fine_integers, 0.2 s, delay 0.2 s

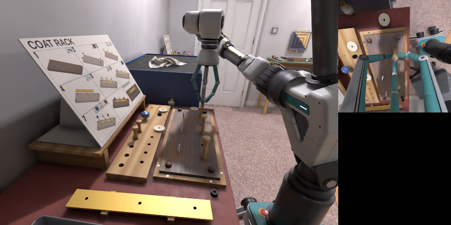R 409 -189 101, 0 0 -100, -73 68 0, 15, tips 0 -13 198, 12 8 199, -12 7 199. Base. Camera 551 505 362, 0 -91 -42, -100 -1 3
40876,-18947,10070,-12592,28767,45,1484,0,-1340,19813,1158,770,19850,-1211,735,19886,0,0,0

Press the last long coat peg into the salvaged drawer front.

40933,-19033,8744,-12594,28765,22,2738,0,1045,18916,-2189,-1136,18106,2190,-1245,18111,-8,4,0
